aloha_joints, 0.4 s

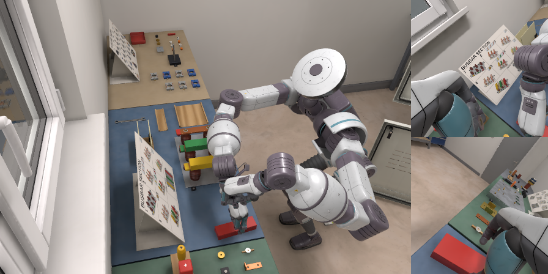R joints 136 -12 -89 65 111 -58 -24, 669 453 59, 1 0 -100, -11 99 0, 41, tips 22 16 153, 21 100 154, 8 54 92. L joints 141 72 -63 84 97 -93 -9, 715 549 305, 0 0 -100, -91 42 0, 0, tips 30 -55 100, 26 -59 154, 8 -55 93. Torso joints 246. Base. Camera 988 1241 1262, -17 -73 -66, -98 21 2
[2.454, 1.257, -1.103, 1.461, 1.694, -1.617, -0.164, 0.00, 0.030, -0.055, 0.100, 0.026, -0.059, 0.154, 0.008, -0.055, 0.093, 2.367, -0.202, -1.556, 1.127, 1.938, -1.012, -0.418, 0.34, 0.022, 0.016, 0.153, 0.021, 0.100, 0.154, 0.008, 0.054, 0.092, 0.246, 0.000, 0.000, 0.000]

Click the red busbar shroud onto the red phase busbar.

[2.453, 1.257, -1.104, 1.462, 1.694, -1.617, -0.163, 0.00, 0.030, -0.055, 0.100, 0.026, -0.059, 0.154, 0.008, -0.055, 0.093, 2.337, -0.197, -1.589, 1.146, 1.923, -0.971, -0.419, 0.34, 0.022, 0.016, 0.153, 0.021, 0.100, 0.154, 0.008, 0.054, 0.092, 0.246, 0.000, 0.000, 0.000]
